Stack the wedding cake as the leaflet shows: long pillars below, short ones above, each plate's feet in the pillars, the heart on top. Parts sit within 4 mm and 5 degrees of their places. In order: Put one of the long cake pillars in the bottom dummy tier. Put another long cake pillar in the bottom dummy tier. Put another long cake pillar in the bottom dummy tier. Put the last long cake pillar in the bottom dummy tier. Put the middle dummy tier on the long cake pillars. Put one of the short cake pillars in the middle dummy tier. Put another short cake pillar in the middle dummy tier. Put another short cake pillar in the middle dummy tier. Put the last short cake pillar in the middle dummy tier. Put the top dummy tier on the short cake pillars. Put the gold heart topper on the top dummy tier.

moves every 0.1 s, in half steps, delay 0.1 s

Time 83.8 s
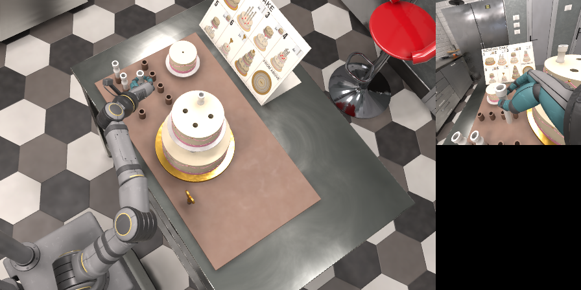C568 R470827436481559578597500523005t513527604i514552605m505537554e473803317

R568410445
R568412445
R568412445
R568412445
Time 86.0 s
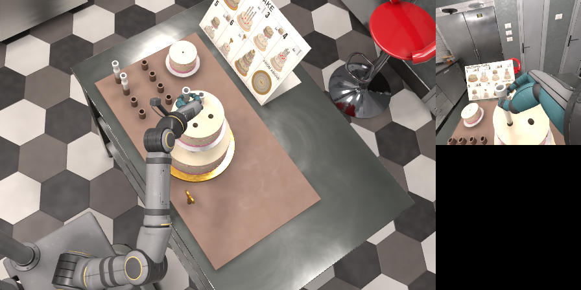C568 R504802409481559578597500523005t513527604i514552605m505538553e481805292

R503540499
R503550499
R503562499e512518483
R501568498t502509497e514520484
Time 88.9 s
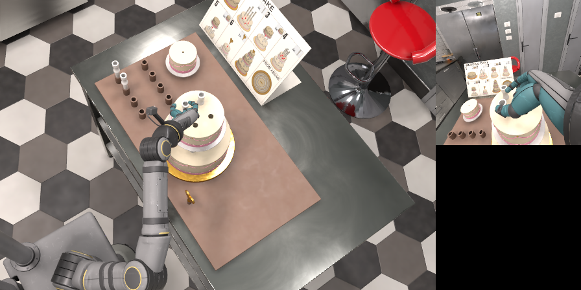C568 R500803406481559578597501523020t513516604i513562605m505536562e480804288

R426544563
R434578556
R437592553e494498539
R440596552
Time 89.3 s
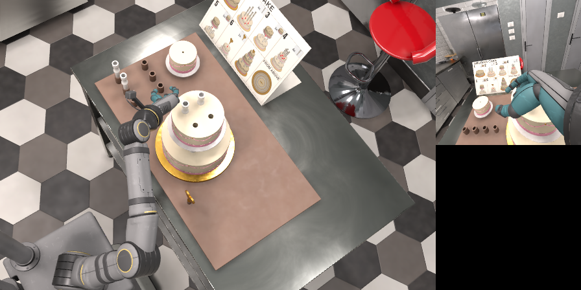C568 R486808417481559579597500523020t513516604i513562605m505536562e476800296

R437596553
R438596551
R438594551
R440594552e494524572
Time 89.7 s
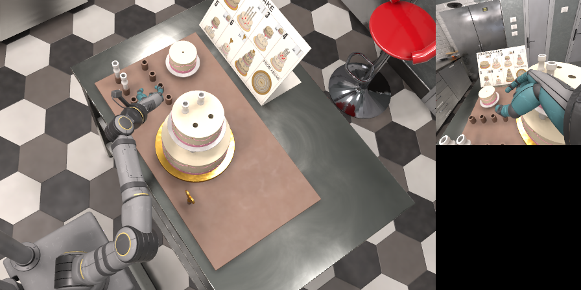C568 R474826427481559579597500523020t513516604i513562605m505536562e474800306

R440594552e496534577
R440594552502500501500e495540581
R440592552e490544581
R445584550
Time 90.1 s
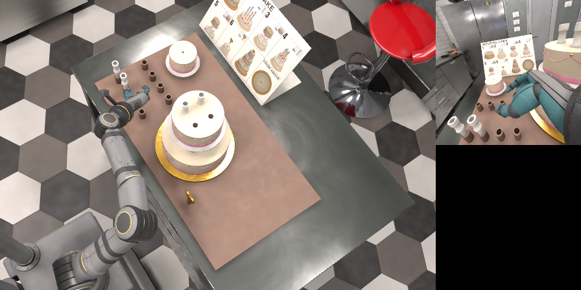C568 R462844437481559579597500523020t513516604i513562605m505536562e473805320

R458570545
R473548536
R487530525
R495514515
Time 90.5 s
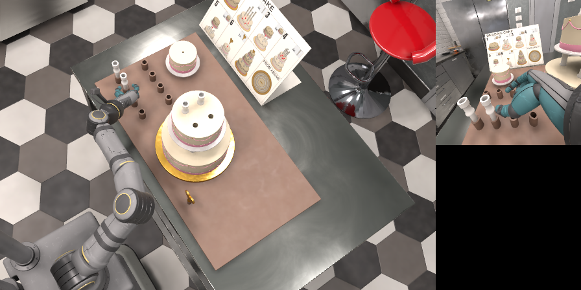C568 R454858446481558579597500524020t513516604i513562605m505536562e470813332

R500506509
hold
R500500500
hold
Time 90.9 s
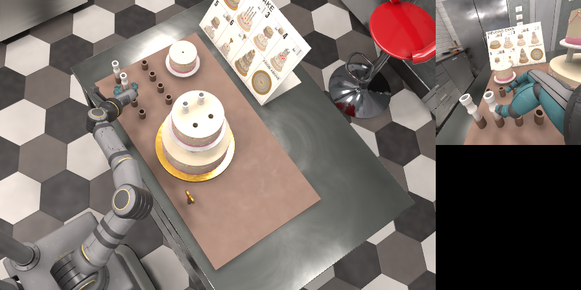C568 R453860448481558579597500524020t513516604i513562605m505536562e469815335

hold
R500504509
R498512519
R493522530
R492526534t500503500i500497500
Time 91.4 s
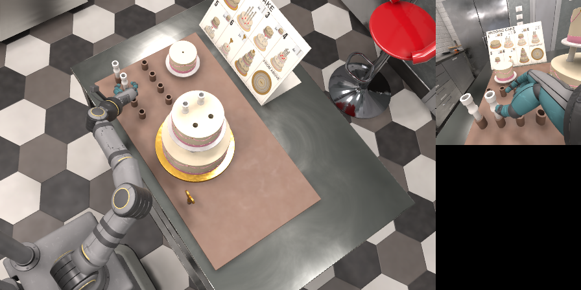C568 R452861450481558579597500524020t513516604i513562605m505536562e469816336

R493522532t500505500i500495500
R496518524i500495500
R499510513t500504500i500494500
Rt500503500i500494500
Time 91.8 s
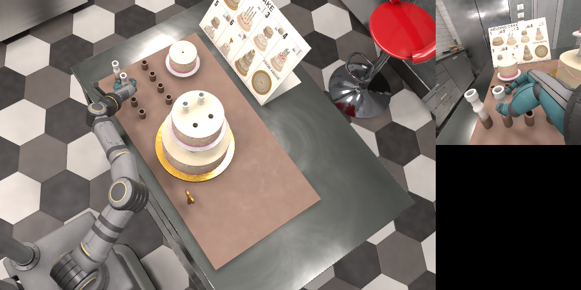C568 R451866456481558579597500524015t513520604i513558606m505536562e465820342

Rt500503500i500494500
Rt500503500i501494500
Rt500504500i501494500
Ri501494500
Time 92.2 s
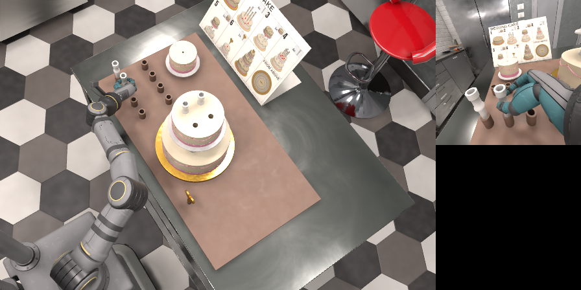C568 R451866457481558579597500524008t513523604i513552606m505536562e465821342

Rt500502500i500496499
Rt500506498i500493497m500500498
Rt500509497i501491496m500500497
R501494498t501510497
